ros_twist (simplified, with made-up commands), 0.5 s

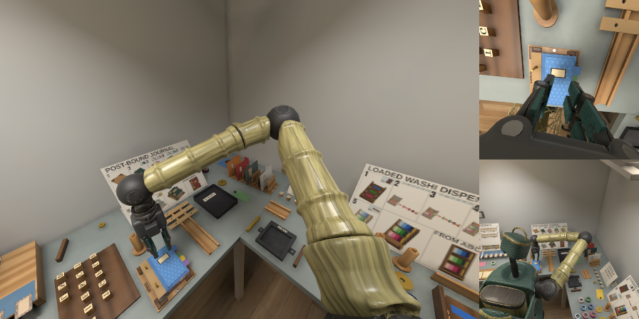R 539 33 117, -9 -2 -100, 16 -99 1, 29. Base. Head -29 30. Camera 129 -44 635, 76 -42 -50, -49 -87 0

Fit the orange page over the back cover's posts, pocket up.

twist: {linear: {x: 0.223, y: -0.202, z: 0.036}, angular: {x: -0.09, y: 0.04, z: -0.55}}
gripper: {position: 0.029}
cmd_vel: {linear: {x: 0.000, y: 0.000}, angular: {z: 0.000}}
head: {pan: 0.00, tilt: 0.00}
